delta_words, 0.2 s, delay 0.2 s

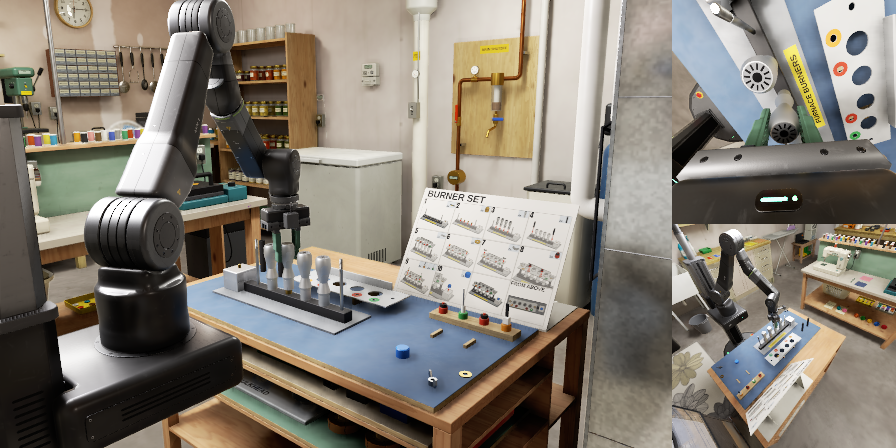R -128 383 1330, 0 100 0, 88 0 47, 35. Base. Camera 524, 0 22 97, 100 2 0

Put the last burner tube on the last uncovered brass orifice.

R right 2 down 1 near 2 tipaway 0 close 4 B500500500
